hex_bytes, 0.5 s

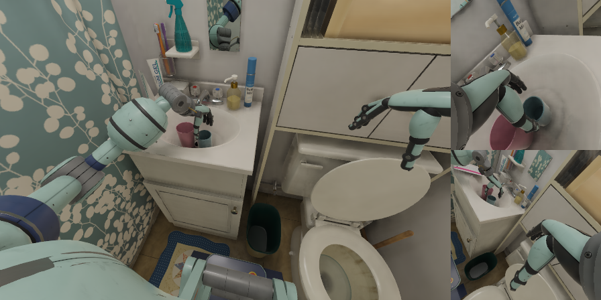R 309 244 244, 1 100 0, -30 1 95, 96, tips 15 -12 123, 21 106 124, 4 106 125, -13 107 122. L -88 447 523, 0 100 0, -46 0 -89, 78, tips 15 0 124, 21 -94 126, 4 -94 125, -12 -95 122. Camera 1263, 0 74 68, 100 0 0

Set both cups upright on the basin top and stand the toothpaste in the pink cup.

8008008008008008000008008008008008008008008008008008008008067F6A377DF80C8025C88017998007FF8558008018658008018667FF
